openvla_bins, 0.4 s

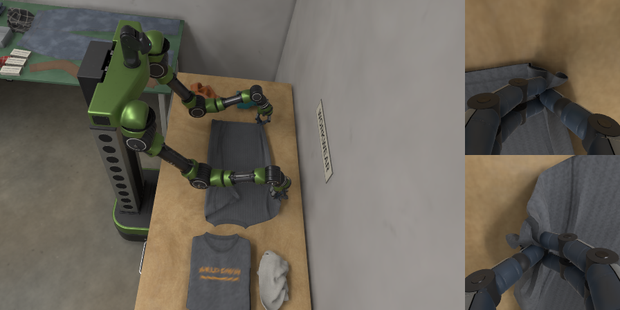R 231 207 1771, -10 56 82, -96 17 -23, 0, tips 0 -7 145, 12 6 147, -12 6 147. L 179 -198 2090, -10 56 82, 96 27 -7, 0, tips 0 6 146, 12 -5 146, -12 -5 147. Base. Camera 2432, 10 -56 -82

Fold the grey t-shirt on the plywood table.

97 106 98 128 131 126 1 128 128 128 128 128 128 128 128 128 115 119 116 128 131 126 0 128 128 128 128 128 128 128 128 128 128 128 128
